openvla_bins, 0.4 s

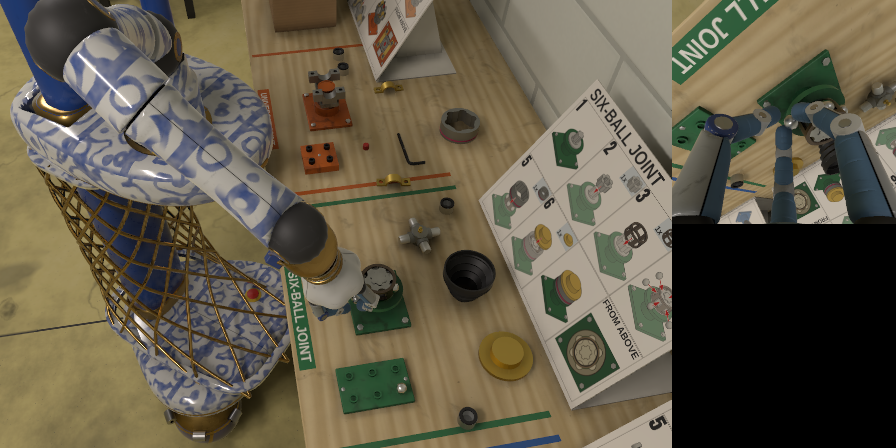R 23 118 940, 28 43 86, 75 -66 9, 15, tips 0 -13 146, 15 8 148, -14 8 148. Base. Camera 867, 0 -64 -77

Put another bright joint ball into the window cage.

130 126 131 134 131 114 23 128 128 128 128 128 128 128 128 128 128 128 128
